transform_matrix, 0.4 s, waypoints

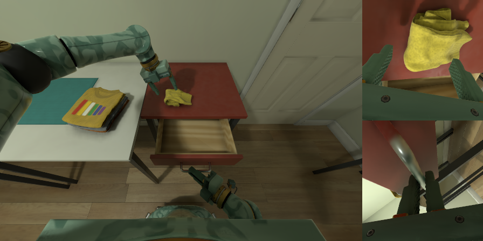R 312 -45 702, 65 68 -33, -44 -1 -90, 10. L 635 69 854, -2 -34 -94, -3 -94 34, 82. Base. Head 0 55. Camera 200 0 1226, 57 0 -82, 0 -100 0
right matrix: 0.615 -0.443 0.653 0.312 -0.730 -0.005 0.684 -0.045 -0.299 -0.897 -0.326 0.702; gripper: 0.010
left matrix: 0.999 -0.027 -0.018 0.635 -0.031 -0.940 -0.339 0.069 -0.007 0.339 -0.941 0.854; gripper: 0.082
base: 0.000 0.000 0.000
head: 0.000 0.958

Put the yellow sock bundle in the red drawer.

right matrix: 0.620 -0.446 0.645 0.308 -0.724 -0.008 0.690 -0.045 -0.303 -0.895 -0.328 0.702; gripper: 0.000
left matrix: 0.999 -0.027 -0.018 0.635 -0.031 -0.944 -0.328 0.061 -0.008 0.329 -0.944 0.816
base: -0.001 0.000 0.000
head: -0.002 0.960
